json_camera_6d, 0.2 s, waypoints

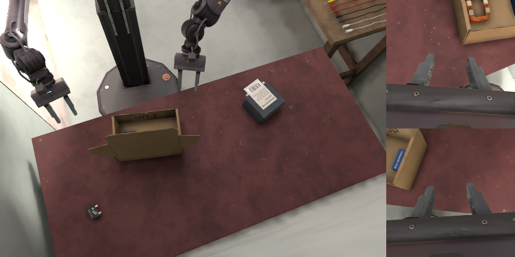R -440 -45 1061, 29 77 57, -86 47 -20, 50. L -20 -159 1160, -9 85 52, -99 -10 1, 51. Base. Camera 1975, 3 -35 -94
{"right": {"position": [-0.440, -0.045, 1.061], "rotation": [0.420, 0.430, -0.799, -0.861, 0.467, -0.202], "gripper": 0.050}, "left": {"position": [-0.020, -0.159, 1.160], "rotation": [-0.058, 0.518, -0.853, -0.995, -0.104, 0.005], "gripper": 0.051}, "base": [0.000, 0.000, 0.000]}

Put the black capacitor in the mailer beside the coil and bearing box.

{"right": {"position": [-0.439, -0.045, 1.061], "rotation": [0.421, 0.430, -0.798, -0.861, 0.466, -0.203], "gripper": 0.050}, "left": {"position": [-0.019, -0.158, 1.161], "rotation": [-0.058, 0.518, -0.853, -0.995, -0.104, 0.004], "gripper": 0.051}, "base": [0.015, -0.042, 0.111]}
